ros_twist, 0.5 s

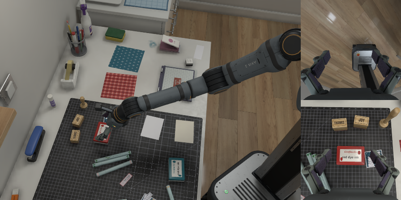R 627 -555 64, 41 -41 -81, -71 -70 0, 100. L 532 216 38, 0 0 -100, 0 -100 0, 106. Camera 871 55 1192, -36 -44 -82, -81 59 4

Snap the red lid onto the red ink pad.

right_twist: {linear: {x: 0.001, y: 0.000, z: 0.083}, angular: {x: 0.00, y: 0.00, z: 0.00}}
right_gripper: {position: 0.100}
left_twist: {linear: {x: 0.000, y: 0.000, z: 0.000}, angular: {x: 0.00, y: 0.00, z: 0.00}}
left_gripper: {position: 0.106}
